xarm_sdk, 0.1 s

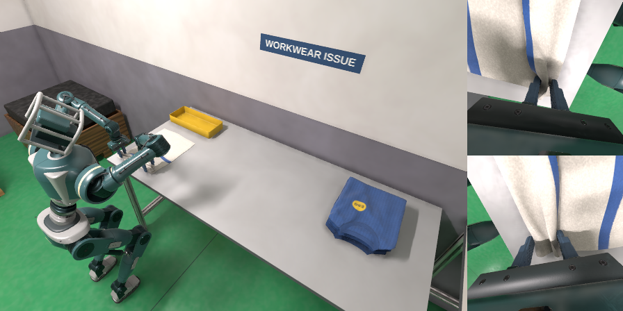R 382 -105 820, -2 -1 -100, 100 -1 -2, 46. L 366 120 820, 3 -1 -100, -100 0 -3, 21. Base. Camera -273 -1182 1923, 62 43 -66, 58 -82 0
right.set_servo_cartesian([382.0, -105.3, 820.1, -178.9, 0.7, 89.4])
right.set_gripper_position(355)
left.set_servo_cartesian([366.0, 119.9, 820.1, -178.4, -0.5, -90.0])
left.set_gripper_position(163)
base.move(0.0, 0.0, 0.0)

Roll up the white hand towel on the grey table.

right.set_servo_cartesian([382.0, -105.3, 822.6, -178.9, 0.7, 89.5])
left.set_servo_cartesian([365.5, 119.8, 819.1, -178.0, -0.3, -90.0])
left.set_gripper_position(164)
base.move(-0.1, 0.0, 0.0)
